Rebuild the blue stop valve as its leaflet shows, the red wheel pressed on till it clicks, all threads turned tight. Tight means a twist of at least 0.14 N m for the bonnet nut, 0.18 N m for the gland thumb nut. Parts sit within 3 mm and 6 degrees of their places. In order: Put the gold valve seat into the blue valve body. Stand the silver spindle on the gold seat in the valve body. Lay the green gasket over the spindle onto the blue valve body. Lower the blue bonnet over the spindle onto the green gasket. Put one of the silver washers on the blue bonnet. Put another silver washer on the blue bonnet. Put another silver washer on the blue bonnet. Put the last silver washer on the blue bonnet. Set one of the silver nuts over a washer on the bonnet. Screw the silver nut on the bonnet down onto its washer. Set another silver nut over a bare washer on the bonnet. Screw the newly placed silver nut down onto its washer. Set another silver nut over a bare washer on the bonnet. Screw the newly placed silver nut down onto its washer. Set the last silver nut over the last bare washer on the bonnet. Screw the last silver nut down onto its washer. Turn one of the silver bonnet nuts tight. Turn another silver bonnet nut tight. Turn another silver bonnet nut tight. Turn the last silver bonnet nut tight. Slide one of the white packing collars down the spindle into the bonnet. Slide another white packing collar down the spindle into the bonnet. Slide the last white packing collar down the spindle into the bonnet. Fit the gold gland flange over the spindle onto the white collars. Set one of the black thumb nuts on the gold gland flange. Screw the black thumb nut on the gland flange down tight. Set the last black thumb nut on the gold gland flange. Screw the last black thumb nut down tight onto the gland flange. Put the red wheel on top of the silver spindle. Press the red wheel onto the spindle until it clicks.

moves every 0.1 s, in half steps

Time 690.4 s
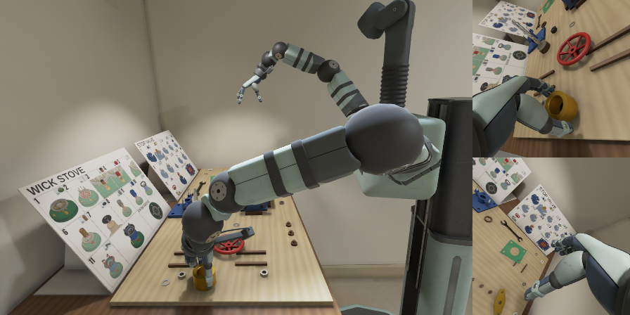C514 R515501538500600500401500512081t513490603i518589604m503590605r489590602e599475516 L473590365500600500544500410063t513498604i520423606m505423605r492466555e545513327

Lt500495500i500504500m500505500
Lt500495500i500504500m500505500
Lt500495500i500504500m500505500
Lt500495500i500504500m500505500
Lt500496500i500504500m500505500
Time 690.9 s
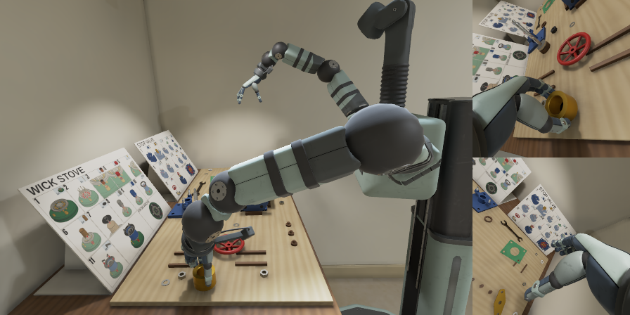C514 R515501538500600500401500512081t513490603i518589604m503590605r489590602e599475516 L473590365500600500544500410049t513491604i520429606m505430605r492466555e545513327

Lt500496500i500504500m500505500
Lt500501500i500504500m500501500
Lt500499500i501500500
Lt500488499i500504500m500505499r500500499
Lt501476496i499509499m500511497r500500497
Lt502470493i499514498m500514496
Lt502472493
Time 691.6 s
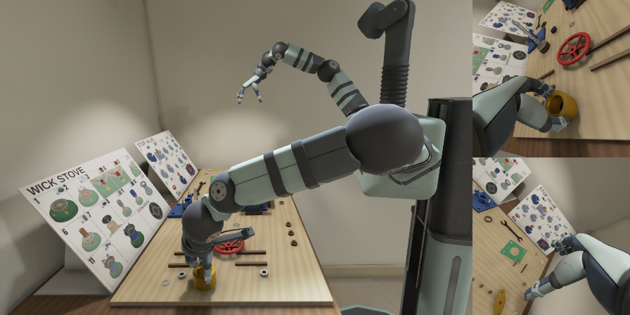C514 R515501538500600500401500512081t513490603i518589604m503590605r489590602e599475516 L473590365500600500544500410043t513487604i520431605m505433605r492466552e545513327

Lt502471492i499516497m500516496r500500498
Lr500500498
Lr500500498
Li498515498r500500498
L502488501
L502474501t503471492r500499498
L502460505
